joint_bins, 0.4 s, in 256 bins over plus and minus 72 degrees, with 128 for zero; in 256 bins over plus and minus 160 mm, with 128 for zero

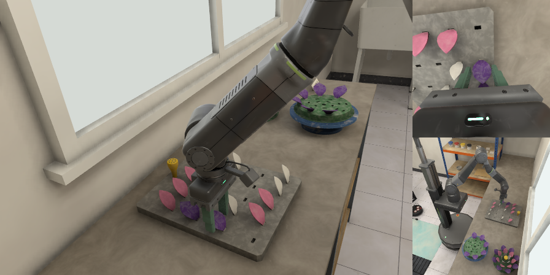R joints -21 51 84 0 45 24, 571 129 47, 0 0 -100, 4 100 0, 48. Torso joints 469. Base. Camera 302 566 547, 46 -73 -50, -87 -49 -8

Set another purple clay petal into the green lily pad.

128 127 128 128 129 128 85 128 128 128 128
